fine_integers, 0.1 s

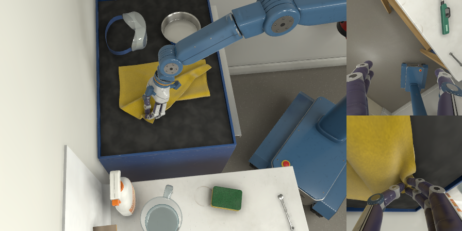R 673 -623 81, 43 -5 -90, 31 94 9, 1, tips 0 -8 147, 12 13 147, -12 8 148. L 661 226 209, 0 0 -100, 0 -100 0, 126, tips 0 75 145, 12 -74 147, -12 -74 147. Camera 988 -267 1125, -31 -25 -92, -63 78 0
67295,-62298,8131,4583,26555,306,82,0,-750,14706,1152,1276,14663,-1151,808,14804,66057,22588,20898,31410,18,65,12610,0,7515,14544,1152,-7409,14653,-1151,-7409,14653

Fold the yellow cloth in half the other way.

67187,-62556,7694,4568,26586,275,0,0,346,14208,1152,633,14460,-1151,-142,14408,66100,22476,20841,31421,16,47,12610,0,7515,14544,1151,-7409,14653,-1151,-7409,14653
